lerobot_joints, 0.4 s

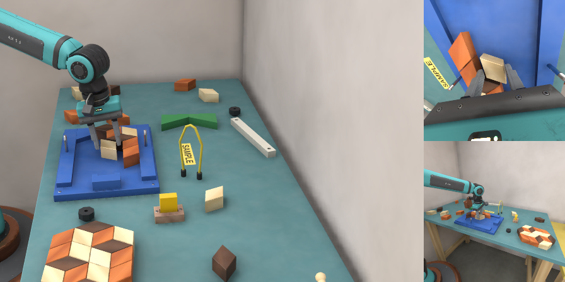R joints 45 -10 116 4 67 -121, 433 -346 60, 13 -4 -99, -96 26 -13, 47. Base. Camera 111 -1746 757, 37 82 -44, 91 -41 0
{"j1.pos": 44.6, "j2.pos": -10.0, "j3.pos": 116.3, "j4.pos": 4.0, "j5.pos": 66.9, "j6.pos": -120.6, "grip.pos": 42, "forward.pos": 0.0, "left.pos": 0.0, "turn_left.pos": 0.0}

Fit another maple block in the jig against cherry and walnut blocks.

{"j1.pos": 45.1, "j2.pos": -11.0, "j3.pos": 117.3, "j4.pos": 8.0, "j5.pos": 61.4, "j6.pos": -122.9, "grip.pos": 42, "forward.pos": 0.2, "left.pos": -0.1, "turn_left.pos": 0.0}
